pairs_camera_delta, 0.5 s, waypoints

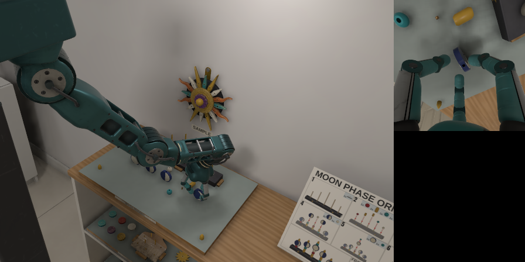R 7 222 1210, -2 77 64, 100 7 -5, 36, tips 0 -26 152, 23 13 152, -23 13 152. Base. Camera 952, 8 -81 -58

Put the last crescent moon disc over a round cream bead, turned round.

position x=+0 y=+12 z=+10 rotation rx=+0.0 ry=-0.7 rz=+0.1 grip=-11 thumb thumb_x=+0 thumb_y=+8 thumb_z=+0 index index_x=-6 index_y=-4 index_z=+0 middle middle_x=+6 middle_y=-4 middle_z=+0 | base forward=+0 left=+0 turn_left=+0.0
